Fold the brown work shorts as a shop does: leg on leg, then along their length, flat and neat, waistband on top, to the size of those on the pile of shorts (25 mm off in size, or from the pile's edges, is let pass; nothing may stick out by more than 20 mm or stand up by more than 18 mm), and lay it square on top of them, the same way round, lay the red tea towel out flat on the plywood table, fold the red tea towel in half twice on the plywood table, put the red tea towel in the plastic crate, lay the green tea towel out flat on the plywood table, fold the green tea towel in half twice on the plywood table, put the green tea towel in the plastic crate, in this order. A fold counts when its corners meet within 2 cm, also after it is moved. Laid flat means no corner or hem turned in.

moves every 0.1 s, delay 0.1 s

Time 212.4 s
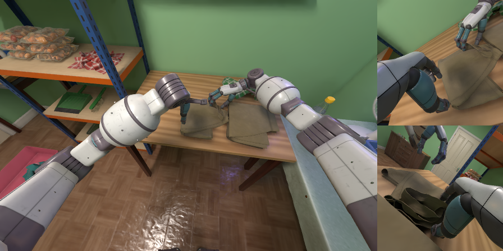C551 R545644404459591496409459491065t521515653i530601655m506601655e609588306 L496619360500600500495500400064t522484653i530400654m506400655e397612291 E500552

hold
Rt501499500
R500502500499500500500 L500500500
hold
hold
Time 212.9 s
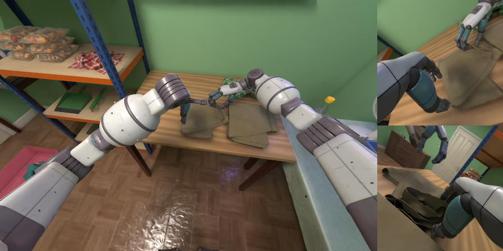C551 R546644404460591496409460491064t521516653i530601655m506601655e609588307 L496619360500600500495500400064t522484653i530400654m506400655e397612291 E500552

Rt501501501i500498500m500498500
Rt501505500i500495500m500495500
Rm500495500
Rt500504500i500495500m500495500
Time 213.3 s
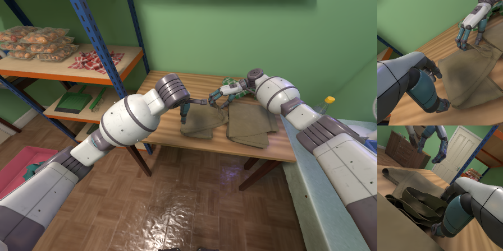C551 R546644404460591496409460491058t521519653i530598655m506597655e609588307 L496619360500600500495500400064t522484653i530400654m506400655e397612291 E500552

Rt500504500i500495500m500495500
Ri500495500m500495500
Rt500504500i500494500m500495500
Rt500504500i500494500m500495500
